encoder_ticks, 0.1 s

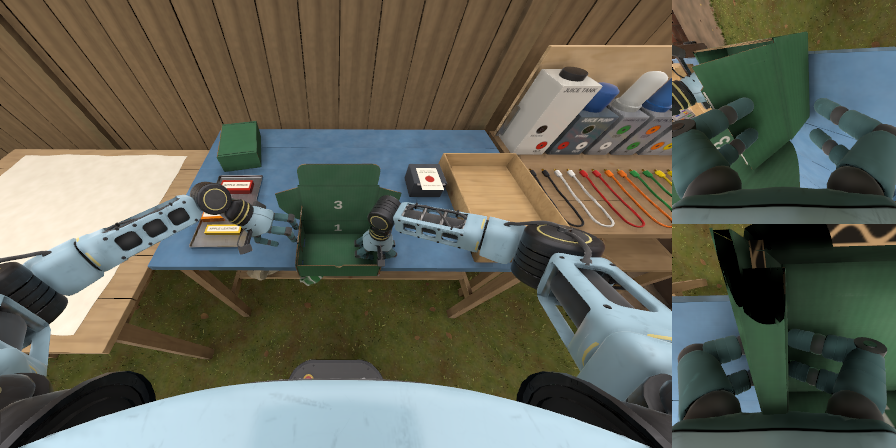R joints 61 30 -91 84 65 -72 -31, 464 -119 796, 1 -1 -100, 2 100 -1, 6, tips 19 -13 106, 19 9 104, -19 10 105, -19 -12 105. L joints 48 57 -66 102 94 -57 -65, 461 138 913, 7 -59 -80, 15 80 -58, 57, tips 19 36 119, 19 -37 119, -19 -36 119, -19 36 119. Torso joints 755. Base. Head 0 54. Camera 123 2 1445, 58 0 -81, 0 -100 0
2742,2389,1008,3005,2790,1227,1700,6,19,-13,106,19,9,104,-19,10,105,-19,-12,105,2598,2692,1299,3212,3117,1396,1308,57,19,36,119,19,-37,119,-19,-36,119,-19,36,119,755,0,0,2048,2048,2666

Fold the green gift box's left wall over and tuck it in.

2735,2383,1005,2989,2792,1236,1689,4,19,-11,104,19,8,103,-19,8,103,-19,-8,104,2638,2637,1258,3186,3091,1375,1434,57,19,36,119,19,-37,118,-19,-37,119,-19,37,119,754,0,0,2048,2050,2666
